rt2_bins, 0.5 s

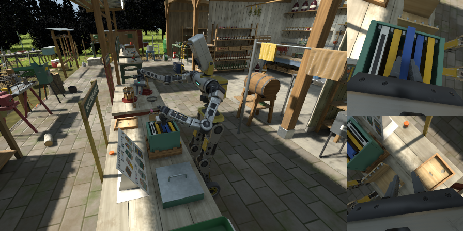R 588 -255 358, 24 43 -87, 86 -51 -1, 32. L 454 141 229, 0 -58 -81, -100 0 0, 21. Base. Camera 657 1280 901, -22 -86 -46, -97 26 -1

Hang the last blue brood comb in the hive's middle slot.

0 128 128 128 128 128 128 181 128 129 112 129 129 128 254 128 128 128
